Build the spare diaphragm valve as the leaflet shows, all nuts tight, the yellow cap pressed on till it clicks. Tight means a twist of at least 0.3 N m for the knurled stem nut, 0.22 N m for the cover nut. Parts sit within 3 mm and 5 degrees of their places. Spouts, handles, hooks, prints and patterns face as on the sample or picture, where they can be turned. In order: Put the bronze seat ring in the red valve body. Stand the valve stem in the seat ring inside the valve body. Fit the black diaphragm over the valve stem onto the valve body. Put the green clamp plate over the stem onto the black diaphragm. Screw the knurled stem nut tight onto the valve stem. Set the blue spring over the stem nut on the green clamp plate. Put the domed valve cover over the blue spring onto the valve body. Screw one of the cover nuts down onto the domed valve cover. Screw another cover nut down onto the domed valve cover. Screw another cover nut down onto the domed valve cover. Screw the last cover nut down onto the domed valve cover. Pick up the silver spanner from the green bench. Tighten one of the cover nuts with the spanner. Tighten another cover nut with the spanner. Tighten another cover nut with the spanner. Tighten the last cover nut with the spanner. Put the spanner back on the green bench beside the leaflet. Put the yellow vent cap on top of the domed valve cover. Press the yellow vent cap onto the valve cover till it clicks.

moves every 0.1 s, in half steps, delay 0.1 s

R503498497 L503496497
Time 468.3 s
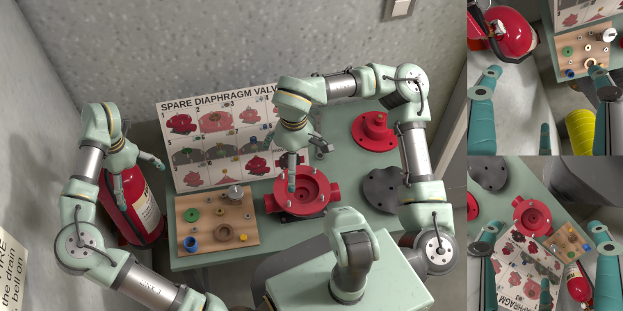C555 R511747414500600500407500463142t500418647i571541647m429541647e575711433 L407755413500600500593500538142t500582647i571459647m429459647e403709343

R503494497 L503492497
R503482497e500486500 L503480497e501486507
R503464500e500468500 L504464499e503468509
R503446500e500450500 L504446499e504450507
R504434499e500442497 L504434499e505442509
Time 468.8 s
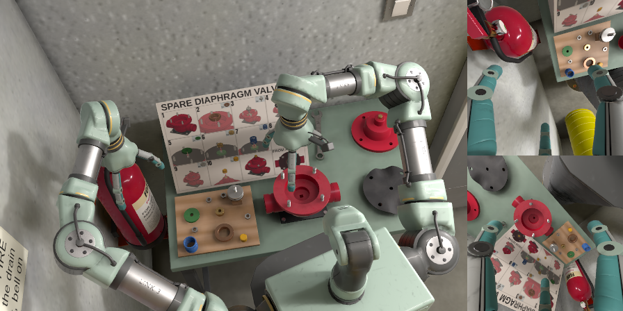C555 R511746414500600500407500462142t500418647i571541647m429541647e575708433 L407754413500600500593500538142t500582647i571459647m429459647e403707343

R503438497e499444499 L503436497e505444509
R503442497e500446500 L501440499e504448507
R501448499e499450501 L501446499e503450509
R503446500e500450500 L501446499e503450509
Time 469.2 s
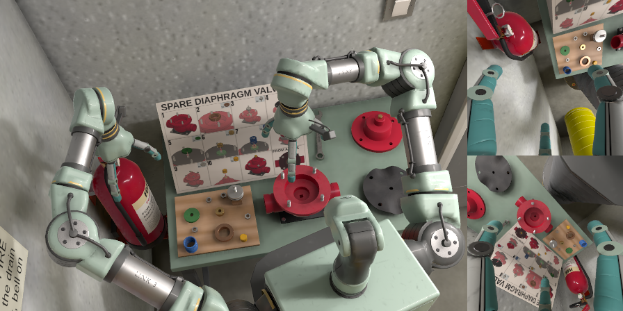C555 R511734414500600500407500463142t500418647i571541647m429541647e575698433 L407742412500600500593500538142t500582647i571459647m429459647e403697343

R504448499e499452501 L503448500e501452507
R503452497e500454503 L504452499e500454506
R503462497e498462507 L504462499e497460506
L503478497
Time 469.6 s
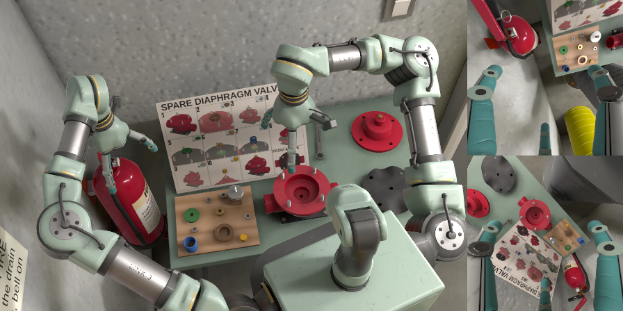C555 R511725414500600500407500463142t500418647i571541647m429541647e575689433 L407733413500600500593500538142t500582647i571459647m429459647e403688343

hold
hold
hold
hold
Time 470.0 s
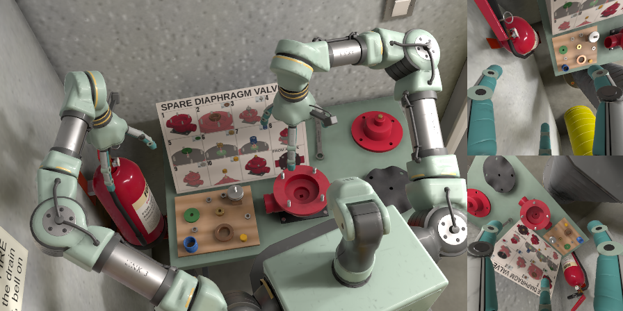C555 R511723414500600500407500463142t500418647i571541647m429541647e574686433 L406731413500600500593500538142t500582647i571459647m429459647e403685343

hold
B500500499
B497496489
B492491474
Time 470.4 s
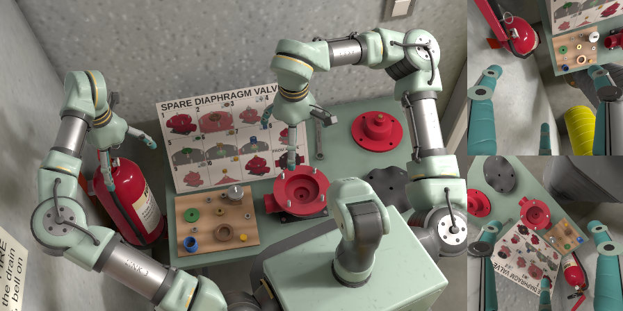C555 R511723414500600500407500463142t500418647i571541647m429541647e575686433 L407731413500600500593500538142t500582647i571459647m429459647e403685343

B488486462
B488487463
B493491477
hold
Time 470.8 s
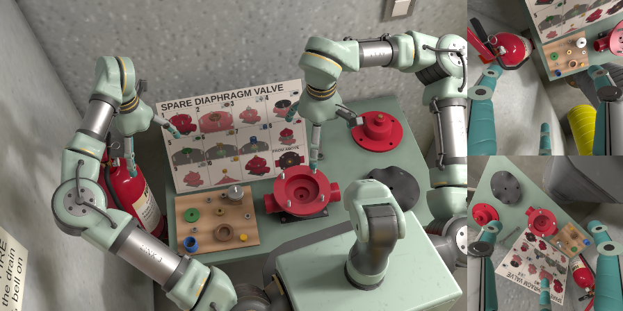C555 R527723414500600500404500472142t500418647i571541647m429541647e590686427 L423730422500600500596500529142t500582647i571459647m429459647e410684352

hold
hold
hold
hold
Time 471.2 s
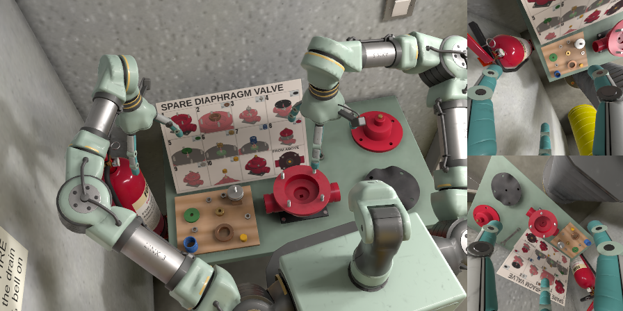C555 R525723414501600500404501472142t500418647i571541647m429541647e591686426 L421731423501600500596500529142t500582647i571459647m429459647e412685354

hold
hold
hold
hold
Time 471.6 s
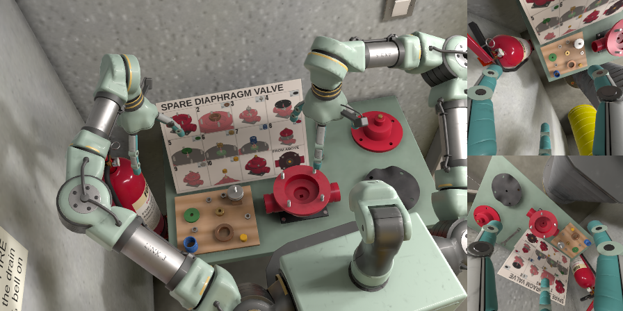C555 R527723414500600500404500472142t500418647i571541647m429541647e592686426 L423730422500600500596500528142t500582647i571459647m429459647e412684353

hold
hold
L522496488t500497500i498501500m502501500
L543496476t500489500i490506500m510506500
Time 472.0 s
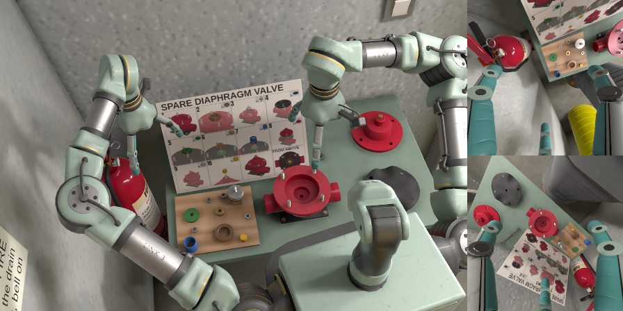C555 R526723414500600500404500472142t500418647i571541647m429541647e592686426 L422731422500600500596500529142t500582647i571459647m429459647e412685354

L575494459500502500500t500488500i490506500m510506500
L596496447t500490500i491505500m509505500
L613496439500504500500t500493500i491505500m509505500
L618502435t500495500i490506500m510506500
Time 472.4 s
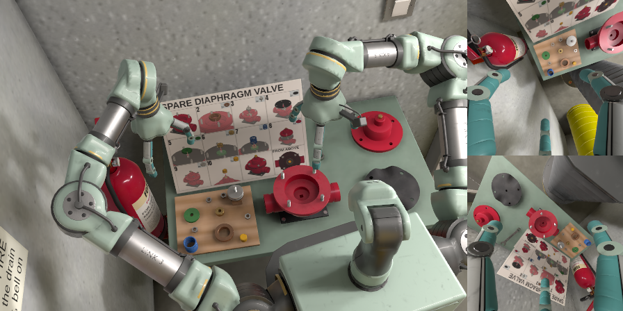C555 R526723414500600500404500472142t500418647i571541647m429541647e592686426 L435731416500600500596500528121t500568647i559466647m441466647e411684351

L608524442500504500500t500495500i491505500m509505500
L593552450t500494500i490505500m509505500
L566588465499502499500t500493500i490506500m510506500
L543610476499502499500t500492500i490506500m510506500
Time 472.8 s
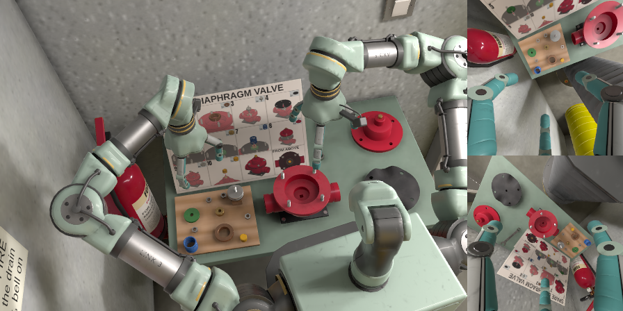C555 R527723414500600500404500472142t500418647i571541647m429541647e592686426 L451734407499600500597501526101t500562647i549471647m451472647e410686351

L524626485t500492500i490506500m510506500
L517630489501504499500t500492500i490506500m510506500
L513632490t500492500i495503500m504502500
L512630492501504499500t500491500i495503500m505503500
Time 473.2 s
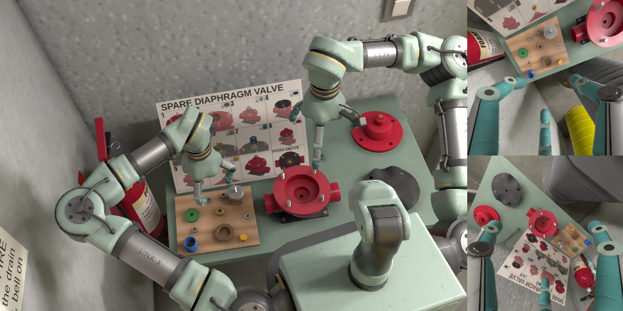C555 R526723414500600500404500472142t500418647i571541647m429541647e592686426 L457758404500600500597500524073t500551647i536479647m464479647e407697355

L510630493t500488500
L507630496500504500500t500497499i493504498m507504498
L506632497t500486496i481511493m520511493
L504632496t500496499i497502499m504502499
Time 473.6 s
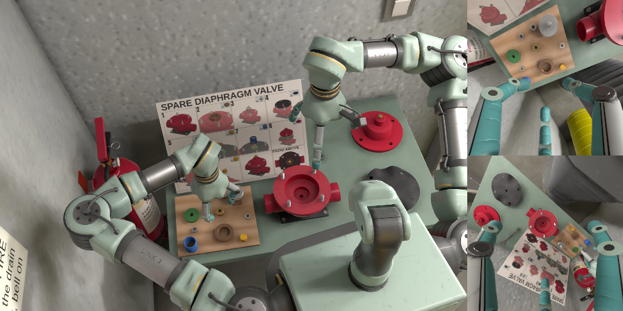C555 R526723414500600500404500472142t500418647i571541647m429541647e592686426 L458779403500600500597500523060t500541647i531482647m468482647e405711358

L504630496t500498501i506496502m494497502
L504624496t500503502
L503602497
L501574499
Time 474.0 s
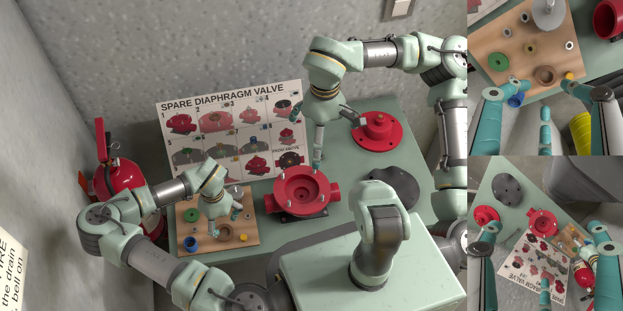C555 R526723414500600500404500472142t500418647i571541647m429541647e592686426 L459805403500600500598500522056t500537647i531482646m469482647e405725361

L501540499m499499500
Li501500500
hold
hold
